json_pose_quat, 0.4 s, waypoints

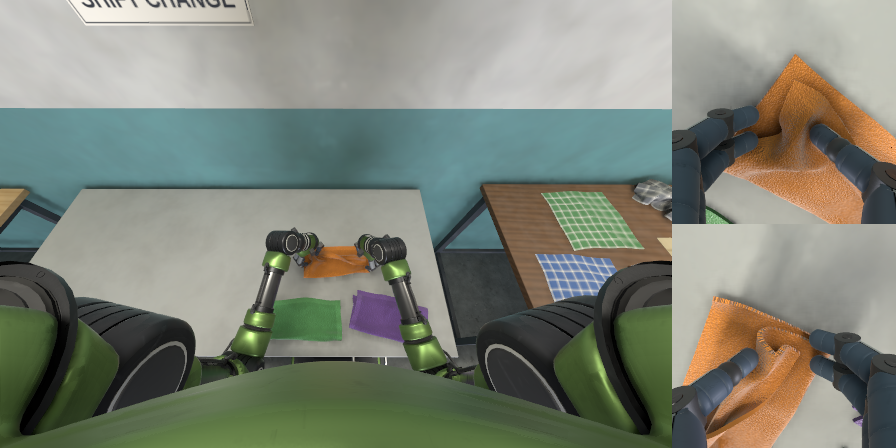R 413 -113 836, 1 0 -100, -82 -58 -1, 40, tips 0 -29 146, 12 28 147, -12 28 147. L 424 100 830, 0 0 -100, 59 -81 0, 41, tips 0 30 146, 12 -28 147, -12 -28 147. Base. Head 0 60. Camera 99 0 1657, 50 0 -87, 0 -100 0
{"right": {"position": [0.413, -0.113, 0.836], "rotation": [0.001, -0.888, 0.460, -0.004], "gripper": 0.040, "thumb": [0.000, -0.029, 0.146], "index": [0.012, 0.028, 0.147], "middle": [-0.012, 0.028, 0.147]}, "left": {"position": [0.424, 0.100, 0.830], "rotation": [0.001, 0.951, 0.311, 0.000], "gripper": 0.041, "thumb": [0.000, 0.030, 0.146], "index": [0.012, -0.028, 0.147], "middle": [-0.012, -0.028, 0.147]}, "base": [0.000, 0.000, 0.000], "head": [-0.001, 1.047]}

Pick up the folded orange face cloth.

{"right": {"position": [0.412, -0.127, 0.916], "rotation": [0.001, -0.888, 0.461, -0.005]}, "left": {"position": [0.424, 0.115, 0.909], "gripper": 0.039, "thumb": [0.000, 0.029, 0.146], "middle": [-0.012, -0.027, 0.147]}}
